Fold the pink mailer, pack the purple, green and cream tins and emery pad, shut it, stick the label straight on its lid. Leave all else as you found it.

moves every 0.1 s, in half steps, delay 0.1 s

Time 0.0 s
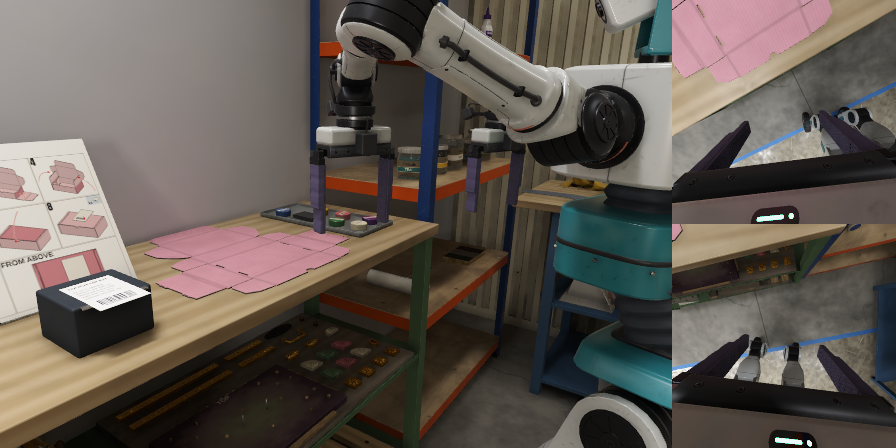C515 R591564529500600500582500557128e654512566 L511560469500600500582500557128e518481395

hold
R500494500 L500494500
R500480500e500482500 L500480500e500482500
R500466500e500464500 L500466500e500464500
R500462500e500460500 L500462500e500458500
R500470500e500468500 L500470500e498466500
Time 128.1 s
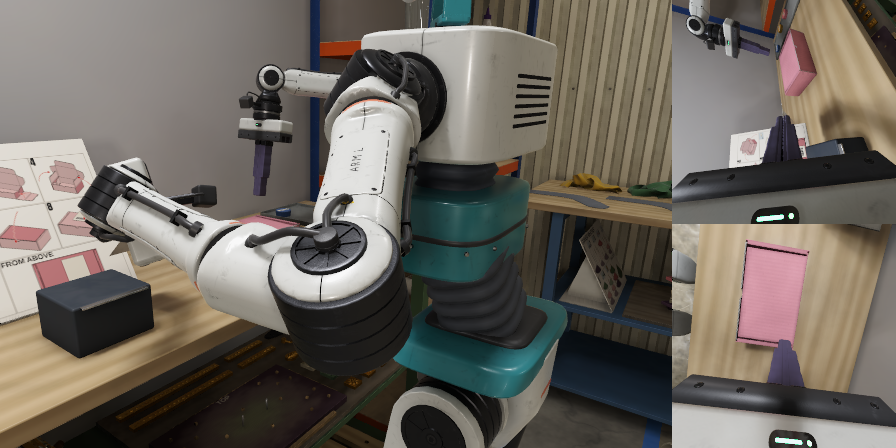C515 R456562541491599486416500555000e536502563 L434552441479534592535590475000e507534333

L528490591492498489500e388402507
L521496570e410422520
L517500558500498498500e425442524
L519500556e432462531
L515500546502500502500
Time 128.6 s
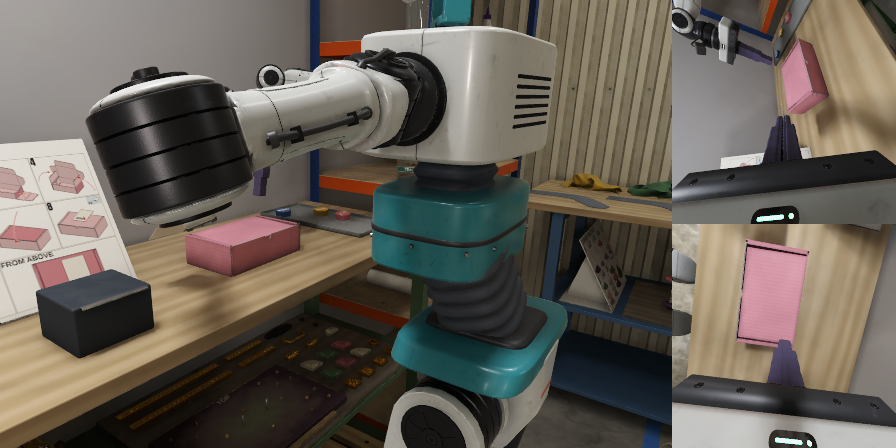C515 R456562541491599486416500554000e536502563 L441550466481542589543585470000e479511335

L511502533503500504500
L508504527503498504500
L508504527503498504500
L508504527503500504500
L510504527503500504500
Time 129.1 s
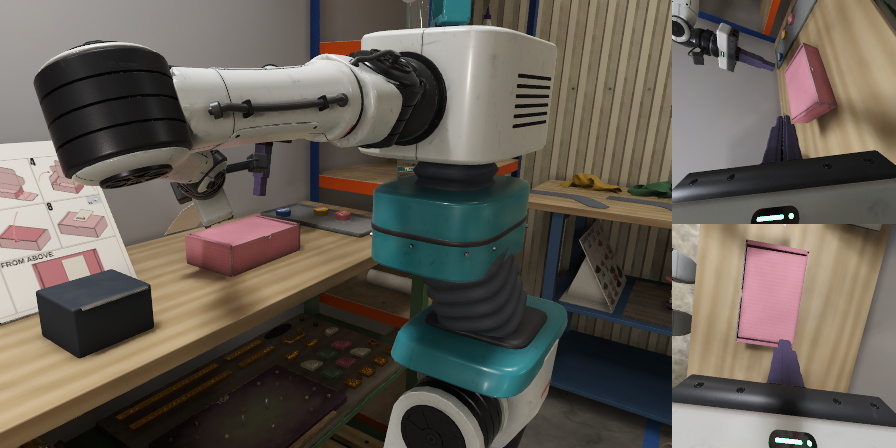C515 R456562541491599486416500554000e536502563 L445551476479539590541587472000e467506342

L511504529505500505500
L511506535505500507500
L516508548505500509500e446506557
Re500504502 L522510561510500511500e441516574
L526512565510500513500
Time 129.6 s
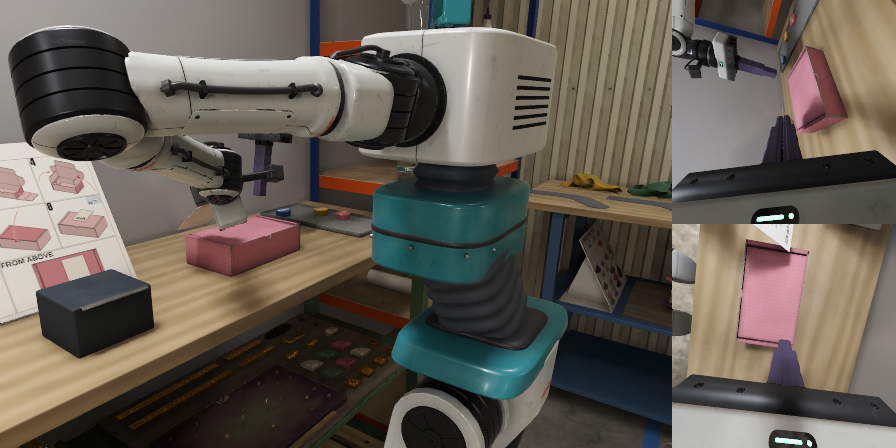C515 R456562541491599486416500555000e536502563 L449553487477534591534591475000e455503353

L531514580513500516500
L537520597515500520500
L541526597513500516500e459558642
L539534583507498509500e479554625
L534542551503500506500e495546584
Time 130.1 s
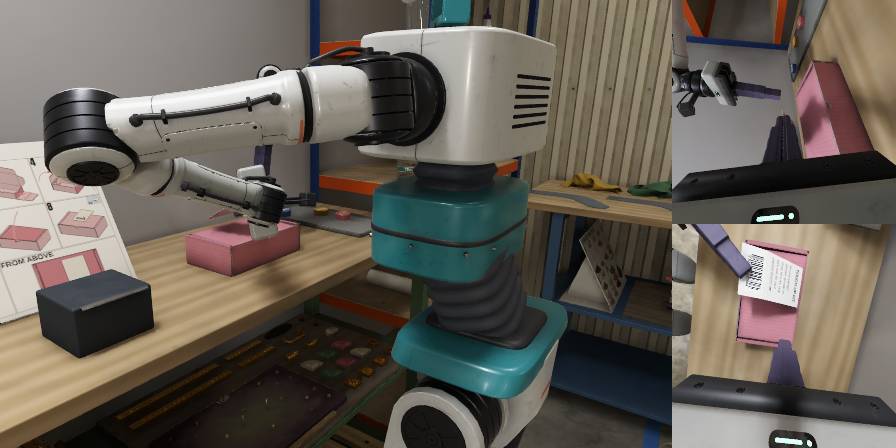C515 R456562541491599486416500555000e536502563 L459559511474519595521597486000e440514385

L525550520e505540546
L516550501
L511544494
L507528495
L502512498
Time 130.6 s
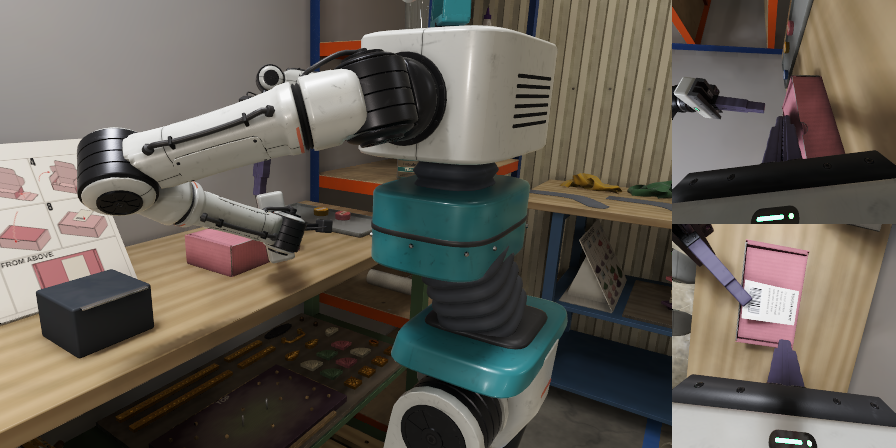C515 R456562541491599486416500554000e536502563 L464571515473518595520597487000e440525398

hold
hold
R476518465e475504480
R455536434e451510459
R455544430507500495500e441510444
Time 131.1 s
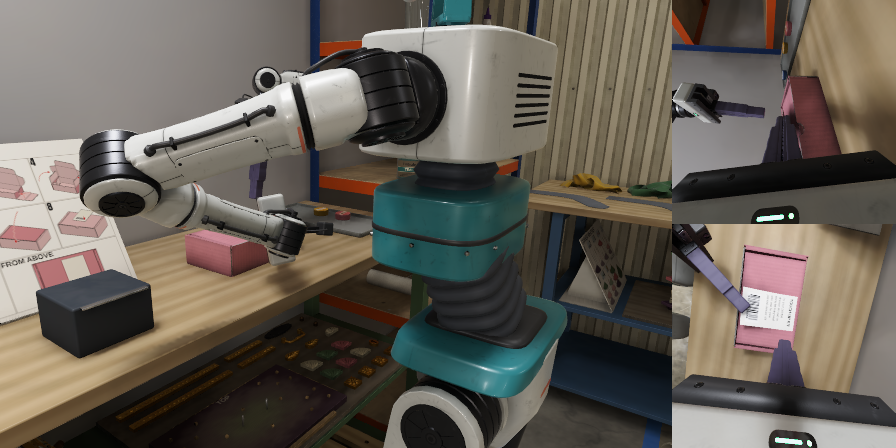C515 R453564536491598485416500554000e534503561 L464571515473518595519597487000e440526398

R463538445513500492500e444506438
R476532465519500489500
R487530480520500487500
R495528493513500492500
R500524500
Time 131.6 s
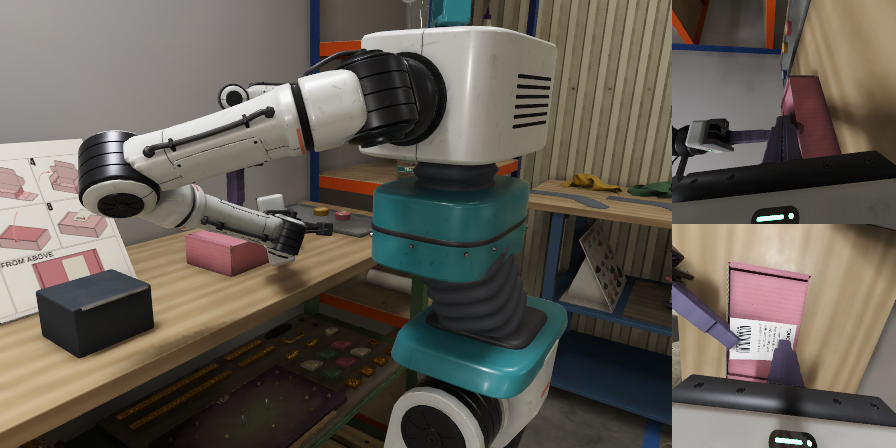C515 R446573525500600498416501555000e519504544 L464572515473518595520597487000e440526398

R500514502 L500496500
L500494500500500500512
R500512502 L502496500
hold
L502498500
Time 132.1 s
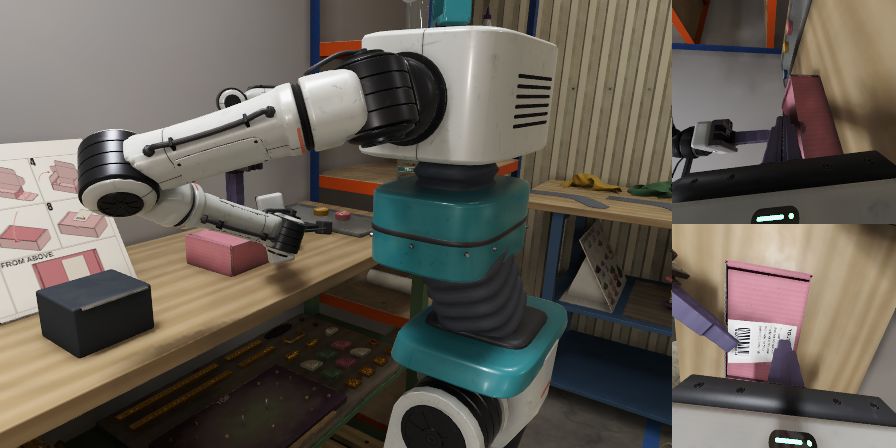C515 R446575525500600500416500554000e518505543 L464571515473518595520597487000e440526398

hold
hold
L500500498
L505492479
R500510502 L510482458500502500528
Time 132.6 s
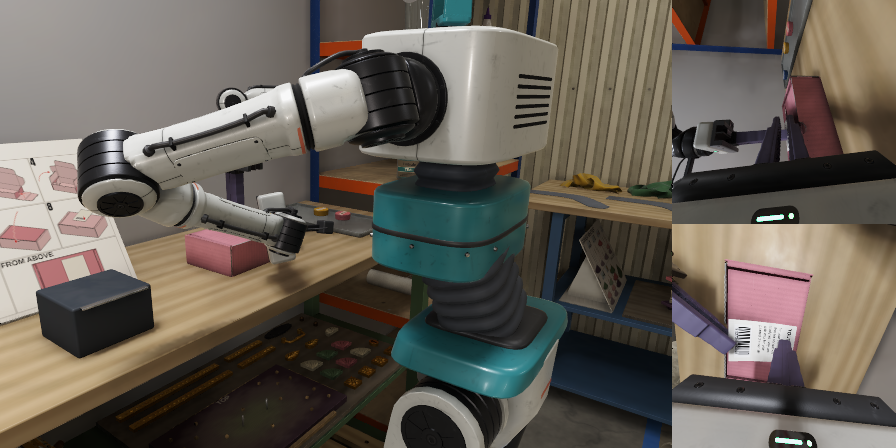C515 R446575525500600500416500554000e518505543 L465570514473518595519597487012e440526397

R500498502 L507478438500510500500e502464425
R502488500 L503476429500522500500e516454384
R520488487 L502472433502528500500e536464367
R540496473 L500472437502530500500e549468373
R544502473 L499476443500530500500e556476392
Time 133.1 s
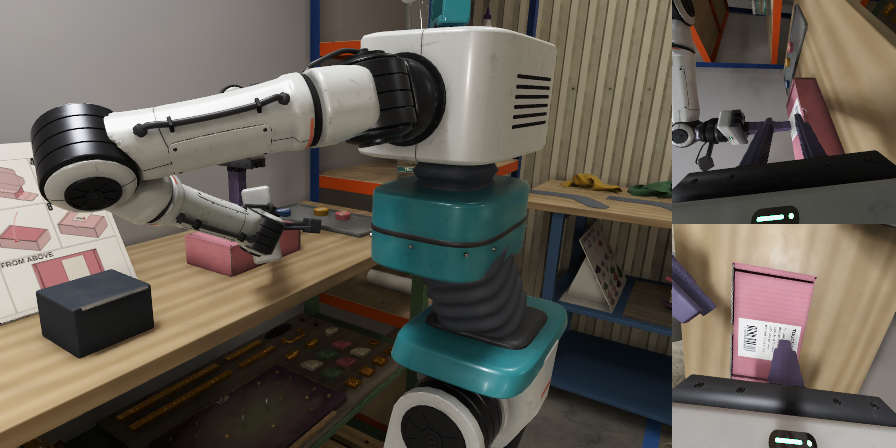C515 R447574523500600500416500555000e519504545 L466564498486518597518597485040e444518373

R528508484500500500500 L497484456498524500500
R509510495 L496490464500518500500
R500510500 L497490470500516500500
R500510502 L500490472500516500500
R502510502 L500488472500516500500
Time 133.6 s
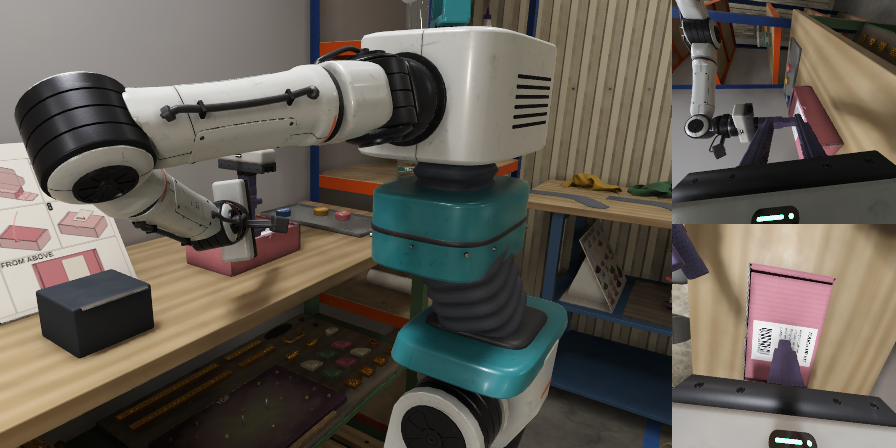C515 R453576520500600500416500555000e523505549 L465559485508518598513597481040e455511354

R502512502 L502492475500514498500
hold
R500506500 L502500500
R500492500
R515486492
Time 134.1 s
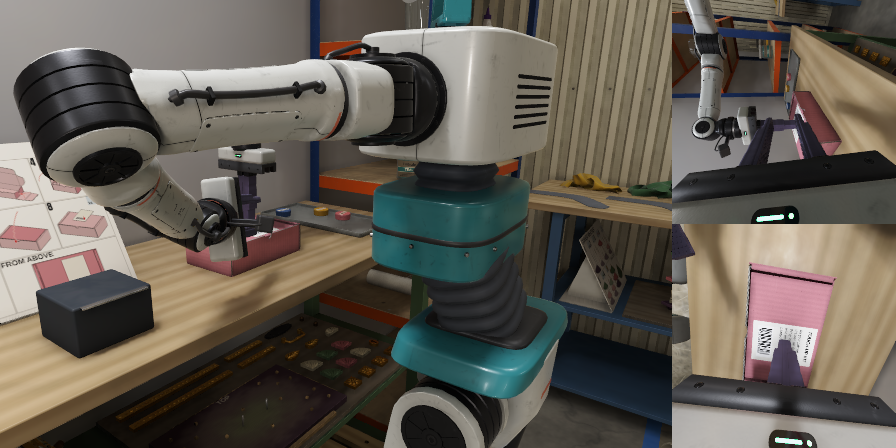C515 R453576520500600500416500555000e523505549 L465558481515518597513597480040e458507351

R542492471e516488524
R552506468
R530518483
R508522497
hold
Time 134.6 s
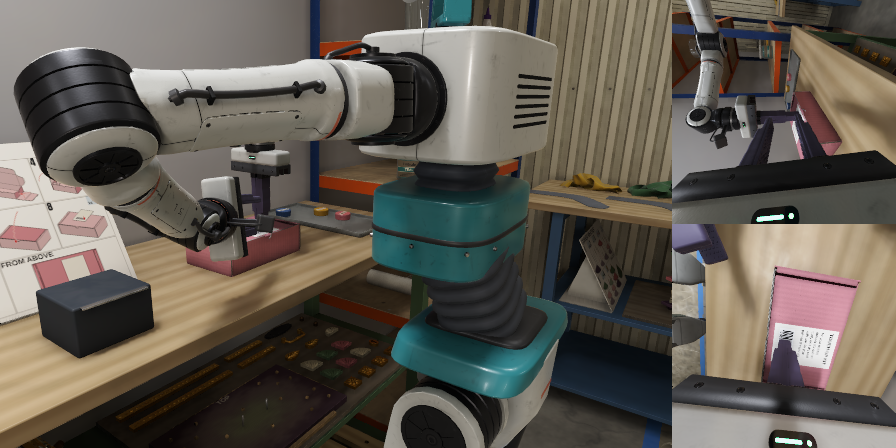C515 R462576515500600500416500554000e526505553 L465558481515518597513597480040e458507351

hold
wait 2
R500490500
R503468504500500498540
R514452514498500500540
R529448528496500503540
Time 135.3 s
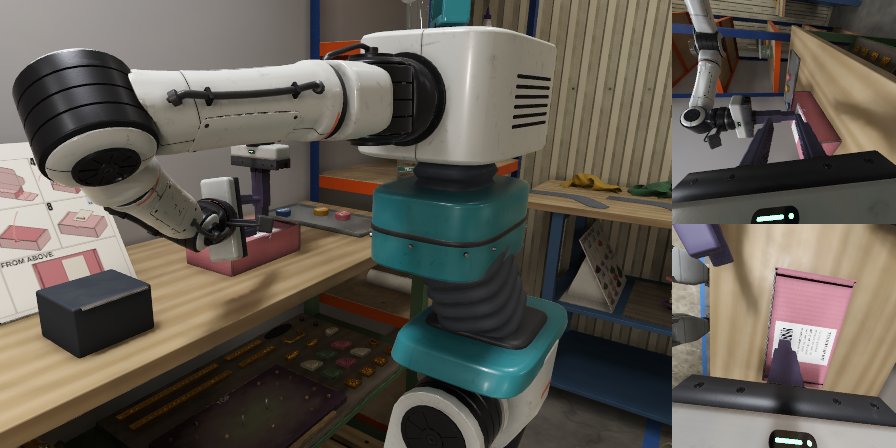C515 R462573515500600500416500554000e526503554 L465558481515518597513597480040e458507351

R543446544495500505540
R553446553492500503540
R557446556492500503525e575476553
R552450551492500503500
R533470531
